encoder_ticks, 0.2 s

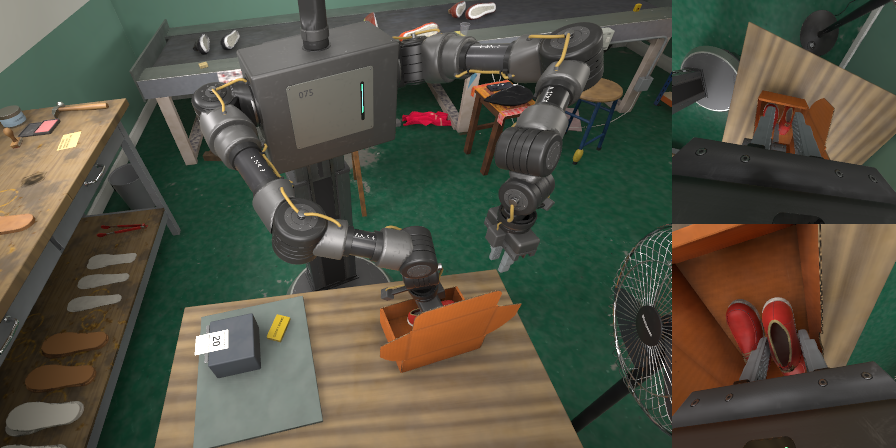R joints 76 -6 -101 65 -64 -5 76, 526 73 56, 2 21 -98, -99 11 1, 40. L joints 108 24 -116 94 -70 15 62, 560 212 237, 0 0 -100, 99 -11 0, 26. Torso joints 807. Base. Camera 929 -266 919, -67 20 -72, 36 93 -8
2914,1984,899,2782,1322,1988,2908,40,3275,2322,723,3115,1250,2218,2756,26,807,0,0,2048

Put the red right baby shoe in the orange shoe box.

2881,1976,881,2743,1354,1980,2876,37,3275,2321,723,3115,1250,2217,2757,26,807,0,0,2048
